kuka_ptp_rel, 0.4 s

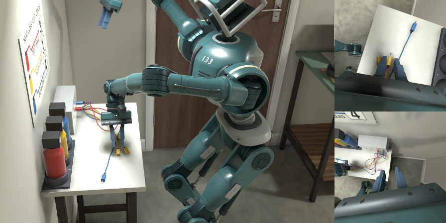R joints 145 67 -109 103 -73 96 -154, 431 -341 360, 38 7 -92, 17 -98 0, 27. L joints 105 0 -123 85 -80 87 -19, 452 67 47, 5 49 -87, 99 -10 0, 22. Torso joints 330. Base. Camera 645 1280 966, -25 -81 -53, -96 28 3

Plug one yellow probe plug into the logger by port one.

L: PTP_REL {A1 -2.94, A2 -0.85, A3 -1.66, A4 -0.92, A5 -2.28, A6 -2.20, A7 0.53}
